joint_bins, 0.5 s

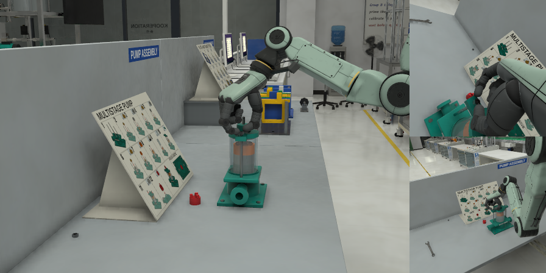R joints 24 11 104 29 -92 -47, 579 -103 185, 0 -1 -100, 86 50 -1, 5, tips 17 38 128, 30 72 131, 8 54 85, -13 50 75. Torso joints 828. Base. Camera 436 1216 448, 17 -96 -20, -98 -17 -1

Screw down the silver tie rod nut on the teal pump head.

128 128 128 128 128 128 0 131 136 127 126 121 127 128 128 128 128 128 128 128 128 128 128
